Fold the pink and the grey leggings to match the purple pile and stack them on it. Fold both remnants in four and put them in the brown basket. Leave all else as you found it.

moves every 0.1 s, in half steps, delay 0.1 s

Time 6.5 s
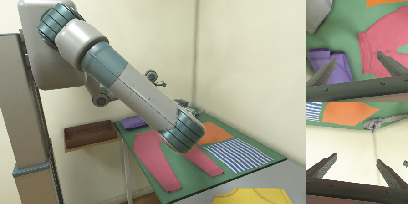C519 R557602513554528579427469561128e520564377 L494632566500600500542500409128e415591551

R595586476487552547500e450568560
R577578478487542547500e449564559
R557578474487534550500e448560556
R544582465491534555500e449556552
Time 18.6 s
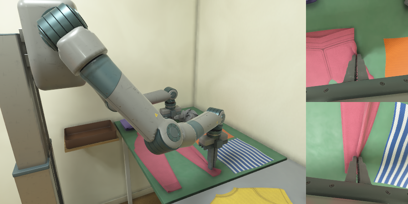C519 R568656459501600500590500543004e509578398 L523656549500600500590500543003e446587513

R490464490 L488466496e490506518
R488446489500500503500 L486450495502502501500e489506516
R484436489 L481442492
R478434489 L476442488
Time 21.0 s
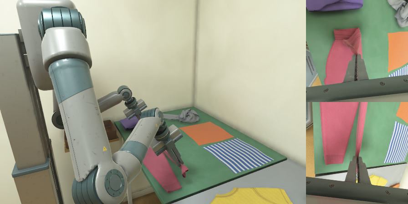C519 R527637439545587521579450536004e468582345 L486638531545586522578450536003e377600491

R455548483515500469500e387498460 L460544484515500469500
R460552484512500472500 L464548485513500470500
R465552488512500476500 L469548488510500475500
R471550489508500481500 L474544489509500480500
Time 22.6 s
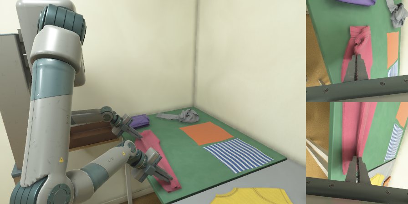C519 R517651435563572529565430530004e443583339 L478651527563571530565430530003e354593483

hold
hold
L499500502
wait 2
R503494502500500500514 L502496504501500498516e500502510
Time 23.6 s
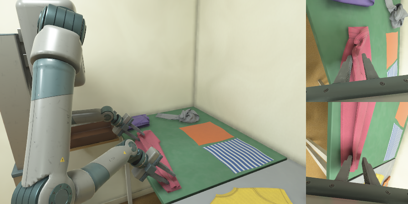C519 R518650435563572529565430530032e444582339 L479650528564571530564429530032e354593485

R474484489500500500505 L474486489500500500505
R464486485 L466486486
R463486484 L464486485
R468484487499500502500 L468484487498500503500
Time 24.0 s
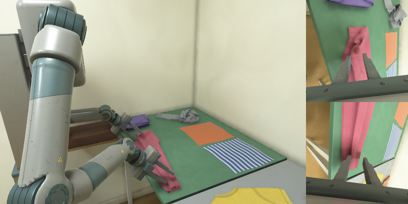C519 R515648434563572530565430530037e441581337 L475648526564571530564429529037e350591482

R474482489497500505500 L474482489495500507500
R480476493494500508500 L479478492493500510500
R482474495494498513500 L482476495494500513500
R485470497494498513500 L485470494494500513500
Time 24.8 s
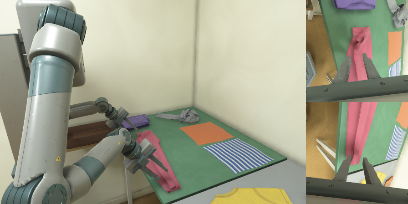C519 R509640431556579526571438534037e446578333 L469640523556579526571438533037e351591482

R496476499 L497476500e518508503
L497484500497500505500
R499490502499500502500
L497496500
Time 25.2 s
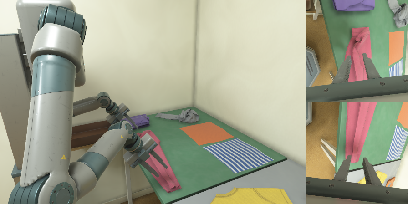C519 R509636431553581525574442535037e448578333 L469637523553581524574442535037e353592482

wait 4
R499500502
hold
hold
R499500504500506503504 L504500498500506503504
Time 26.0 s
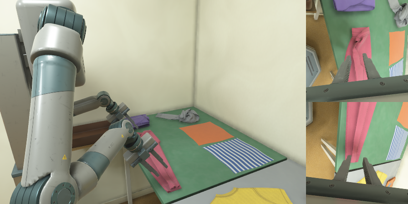C519 R509636431552582525574442535037e449578333 L469636523552582524574442535037e353592482

R500500507503514507510 L507500493503514507510
R502500514504524512500 L516500487505524511500
R505498518504532515506 L523500482504532515506
R505498521505538518500 L527500480505538518500
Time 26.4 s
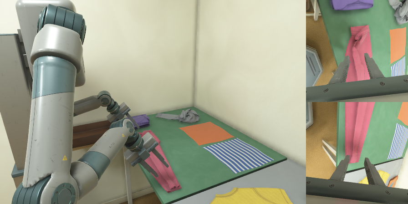C519 R509636432551583522578445528053e448582338 L470636522551583521578445528053e356594487

R505500521503542520506 L529500479505540521506
R505500521505542521500 L528502478505542521500e558528570
R505502521505542521506 L527502480505542521506
R506502519505542521500 L525502481505542521500
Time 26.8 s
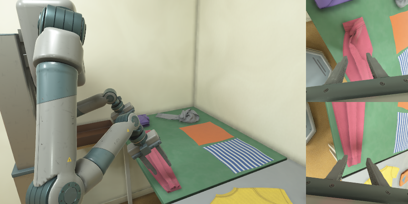C519 R510637435546588513588453509065e446590350 L475637518546588514588453509065e364598497

R505502521503542520506 L527502482505542521506
R506502519503542520500 L527502482505542521500
R508502520503542520506 L527502482503542520506
R508504520505542521500 L526504484503542520500
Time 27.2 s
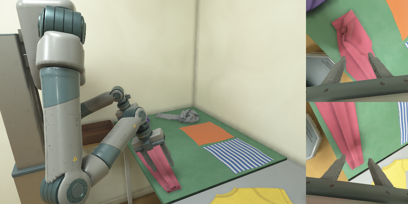C519 R511637438538592506592463487077e445596364 L479637515538592507592463487077e375601506

R508504520505542521506 L525504486505542521506
R507504517506542519500 L524504487505542521500
R507504517506542519506 L524504487505542521506e575502553
R507506517503542520500 L524506490505542521500
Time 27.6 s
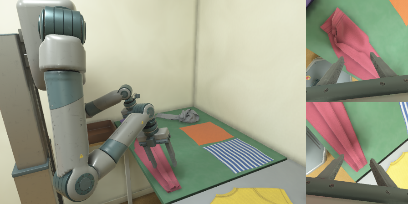C519 R513638441528596501590474465089e446599376 L484638513528596502590474465089e386602513

R509506519503542520506 L524506490505542521507
R509508519503542520500 L524508490503542520500
R509508519506542519506 L524508490503542520506
R510510517506542519500 L523508492505542518500
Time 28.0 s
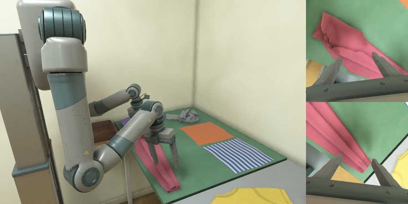C519 R515640444518598498582484445101e447601388 L488640512518598499582485445102e398602520

R510510517506542519507 L522508493506542519506
R510512517505542521500 L522510496506542519500
R510512517503542520500 L522512496506540519500
R512518518504540515500 L522518496503540517500
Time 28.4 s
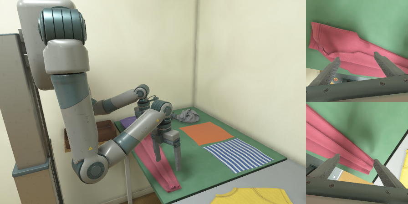C519 R516641446506600499568495427108e449602399 L492641511507600500568495427108e409600525

R511526515502538511500 L521526498502538511500
R511542515503534507500 L518542498501534508500
R510552514500530503500 L517552500500530503500
R508554510500524500500 L514552500500524500500
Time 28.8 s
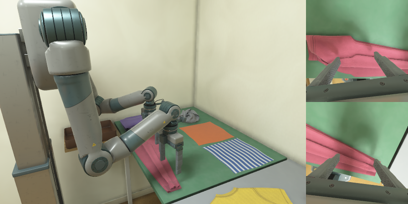C519 R518646449499600500552500415108e449602406 L495646510500600500552500415108e415598528

R506544509501520498500 L509544501500520500500
R504530505 L504530501
hold
hold
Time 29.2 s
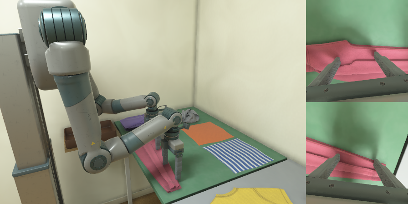C519 R520653450499600500543500410108e448602408 L497653510499600500543501410108e416598530

hold
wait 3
L498498499
L500496497
hold
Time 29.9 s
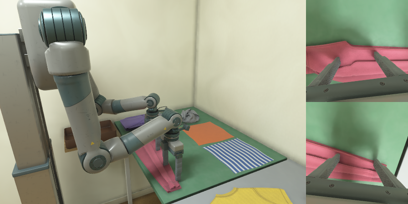C519 R520654451500600500543500410108e448602408 L497654510499600500543501410108e416598530

hold
L498498499
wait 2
R494498498 L494498498
R491498496 L489498495
R484498491 L483498493
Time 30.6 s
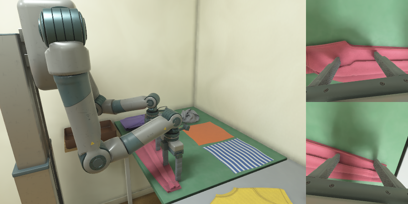C519 R520654450500600500543500410108e447602408 L497653510499600500543501410108e415598530

R480496491 L477498491500500497500
R476496488 L474498489
R476496488 L472498488
R475498487 L473498486
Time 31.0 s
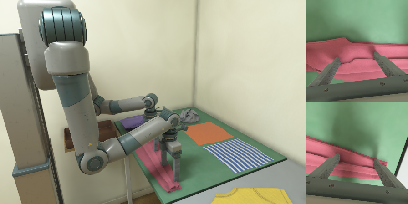C519 R517653449500600500543500410108e444602406 L494653509500600500543500410108e411599529

R475498487497500500500 L472500488
R476498488 L475500487
R478498489 L476498488
R481498492500500500500 L480498491
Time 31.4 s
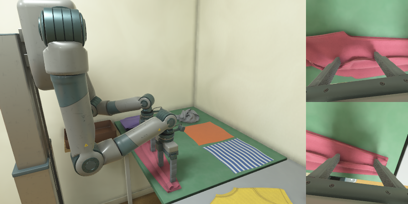C519 R513653447500600499543500410108e441602405 L490653507501600500543500410108e408599528

R485498494 L483498493
R491498496
hold
hold
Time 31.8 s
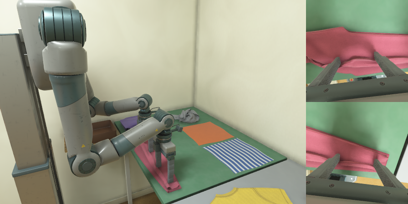C519 R511653446500600500543500410108e440602404 L487653506501600500543500410108e406600528

hold
hold
hold
R497498498
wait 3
R497498498 L492498497
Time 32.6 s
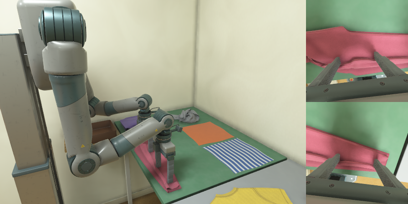C519 R511653446500600500543500410108e439602404 L487653506501600500543500410108e406600528

R494500498 L487498494
R491500496 L478500489
R486500495 L472500485500502500500
R483498493 L467500484e478502504
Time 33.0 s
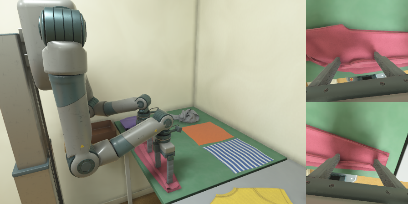C519 R510653446500600500543500410108e438602403 L485653504501600500543500410108e404600528

R483498493 L465498483
R483498493 L464498485499500502500
R483500493 L465498483
R481500492 L465498483
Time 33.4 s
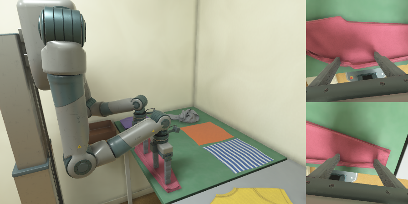C519 R508653445500600500543500410108e436602402 L480653502500600500542500409108e400601528

R480500491 L465498483
R480498491 L463498484
R478498489 L461498482
R480496491 L463498484
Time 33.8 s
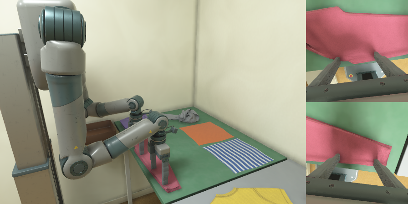C519 R505653443500600500543500410108e433602401 L474653499500600500542500409108e396601527

R481496492 L470496487
R486492492 L477492491
R487486494 L482486495
R489478495 L487478498
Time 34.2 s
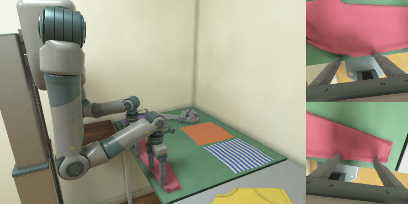C519 R502652442500600500543500410108e431602399 L470652498500600500542500409108e392601526

R491468496 L490470500
R494462498 L492464501
R494460498 L493462503
R497464498 L493464503
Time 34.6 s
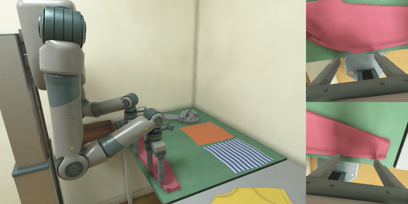C519 R501647442500600500543500410108e431602400 L469648498500600500542500409108e392601526

R498472499 L496470502
R498480499
hold
hold
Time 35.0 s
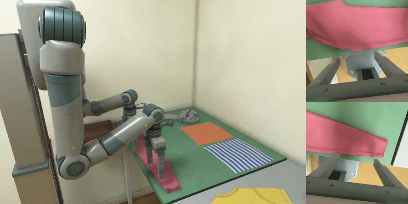C519 R501644441500600500543500410108e432602400 L469644498500600500542500409108e393601526

hold
hold
R506500495501500498495 L501496516500500500497
R512500489501500498483 L506494533
R524500480 L514490561500500500488
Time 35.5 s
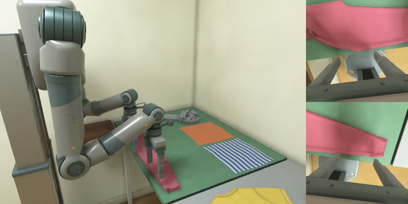C519 R502644441500600500543500410091e432602400 L469644500500600500542500409105e393601527

R531500473500500500488 L517488580500500500479
R535502468 L519488594
R537502468500502500488 L522488601501500498489
R539502466 L523486604
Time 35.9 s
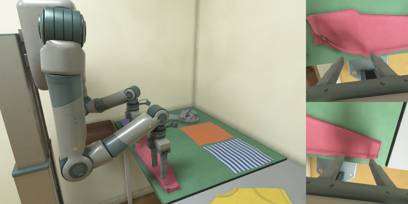C519 R507644437500600500542500409067e436602397 L472642513500600500542500409073e394599536

R539500466500500500487 L521486603501500498489
R540500464 L521486603
R539502466500500500491 L522486601500500500492
R539502466 L520488597
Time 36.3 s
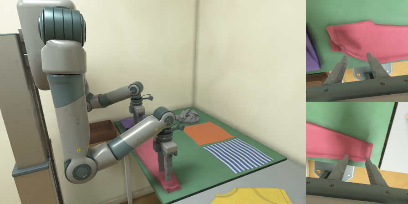C519 R513645431500600500542500409045e441602395 L476640529500600500542500409054e396596545

R533502470501500498495 L520488590500500500496
R527500475 L514490574
R519500479 L511492557
L506494536
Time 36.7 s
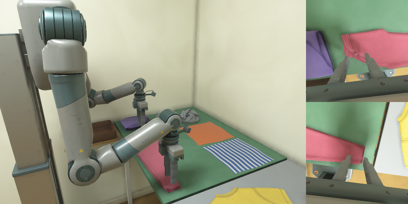C519 R518645427500600500542500409040e445602392 L479639542500600499542499409050e397594552

R505498493 L503496517
hold
hold
hold
L497504498500500500493
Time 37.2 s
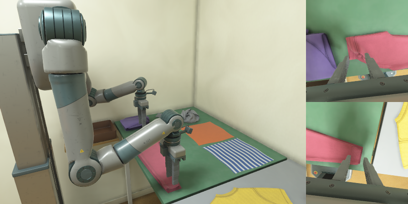C519 R519645427500600500542500409040e445602392 L479639544500600500542500409050e397593554

L493508495500500500478
L490518493
L487524491501500498486
L487528491
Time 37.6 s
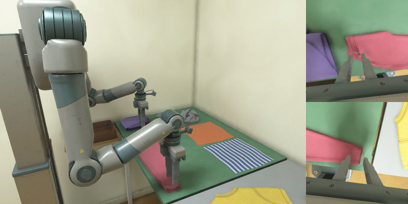C519 R519645427500600500542500409040e445602392 L478641544500600500542500409014e396593553

L487530491503498500486
L491530491
L493532493
L493532495500500500500
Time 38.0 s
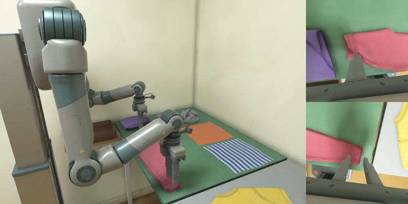C519 R519645427500600500542500409040e445602392 L477646543500600501543501410000e394594551

L493532495
L494530498
L497528498
L498522499
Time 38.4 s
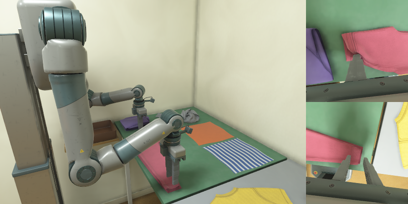C519 R519645427500600500542500409040e445602392 L476651542500600500543500410000e392595550

L498518499
hold
hold
hold
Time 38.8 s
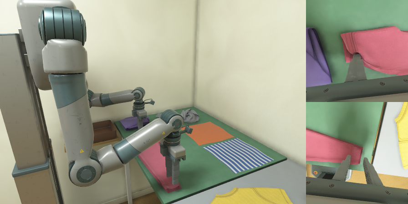C519 R519645427500600500542500409040e445602392 L476653542500600500543500410000e392595550

hold
L496498502
L492498504
L487498508
L483500510
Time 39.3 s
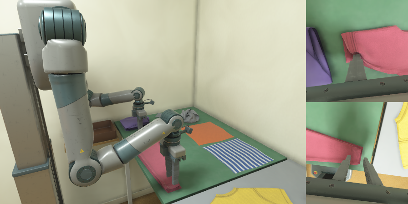C519 R519645427500600500542500409040e445602392 L475653543500600500543500410000e391595550

L482500515
L481500516
L483498517
L483498517
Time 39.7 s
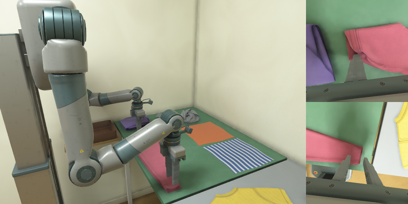C519 R519645427500600500542500409040e445602392 L472654545500600500543500410000e388594552

L486498517
L486498517
L488498514
L490498510
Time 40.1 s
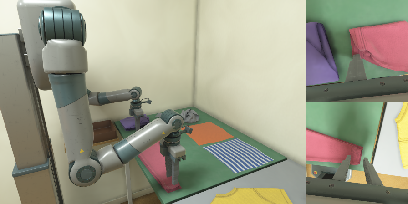C519 R519645427500600500542500409040e445602392 L470654548500600500543500410000e386593554

hold
hold
L499498502
hold
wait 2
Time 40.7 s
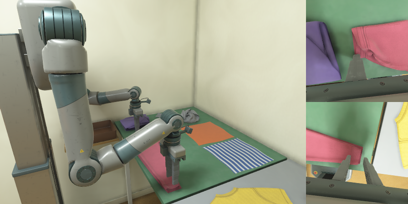C519 R519645427500600500542500409040e445602392 L470654549500600500543500410000e385593554

L498492499
L497484500
L500472503
L503466502497500500510
L508464503497502500509
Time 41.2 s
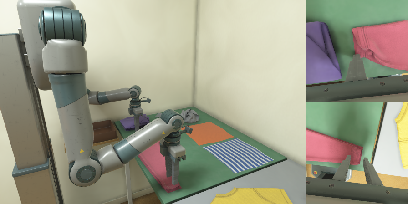C519 R519645427500600500542500409040e445602392 L470651549500600500543500410000e386593555

L512468504499502502513
L518472503
L526474501500500500524
L530480499
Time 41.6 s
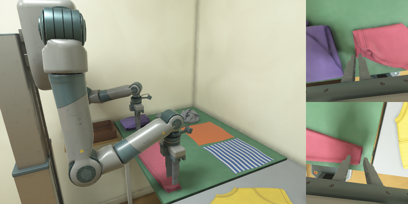C519 R519645427500600500542500409040e445602392 L472646550500600500542500409010e389592556

L533484499500500500524
L532488500
L526492498
hold
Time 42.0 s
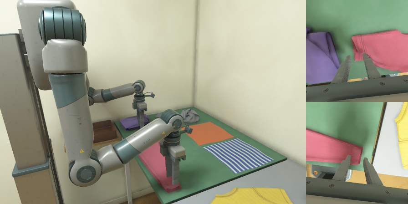C519 R519645427500600500542500409040e445602392 L477644550500600500542500409040e395592556

L508498499
hold
L501498498
hold
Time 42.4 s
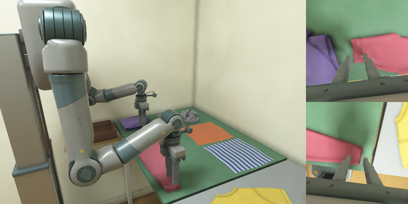C519 R519645427500600500542500409040e445602392 L479644550500600500542500409040e396592556

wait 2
R498510499 L503510500501498498503
R498522499500500500503 L507520500501498498504
R498530499 L510530500
R498532499499500502500 L512532501
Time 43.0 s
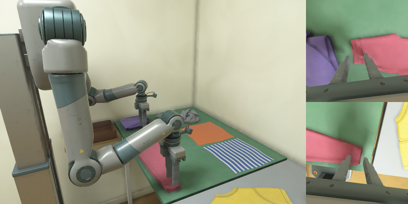C519 R519647427500600500542500409043e444602392 L480646550500600500543500410044e396592555

R498524499 L510524500
hold
hold
L500500500
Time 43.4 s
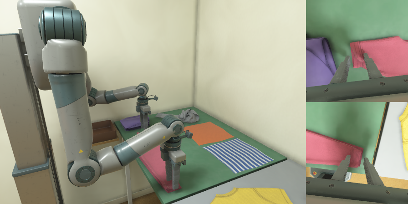C519 R519651427500600500542500409043e444602392 L481650550500600500543500410044e397593554

hold
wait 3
R500502500 L498502499
R500508500 L498510499
R499514502 L498520499
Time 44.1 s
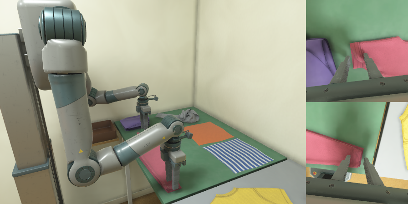C519 R519651427500600500542500409043e444602392 L482650550500600500543500410044e397593554

R497518500 L498526499
R497518500 L498524499
R498514499 L498516499
R498510499 L498510499
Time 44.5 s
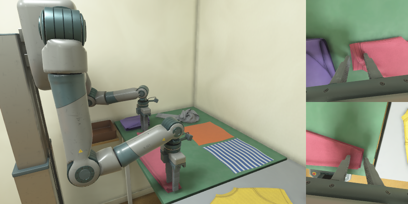C519 R519654427500600500542500409043e444602392 L482654550500600500543500410044e397593554

R500508500 L498508499
R498506499
R498506499
R498506499
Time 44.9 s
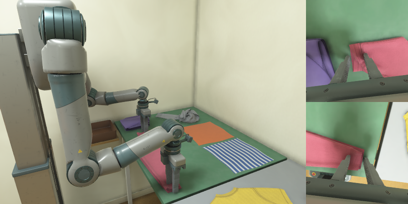C519 R519655427500600500542500409043e443602392 L481655550500600500543500410044e397593554

hold
hold
L498504499
hold
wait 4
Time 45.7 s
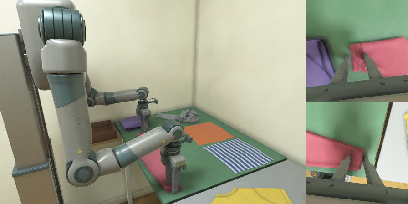C519 R519655427500600500542500409043e443602392 L481655550500600500543500410044e397593554

R498504499504498501500 L497504498494500498500
R498506499514498505500 L497506498483502493500
R498506499515498506500 L498506499478502489500
R498504499513500506500
R498502499508500503496 L498502499491500496496
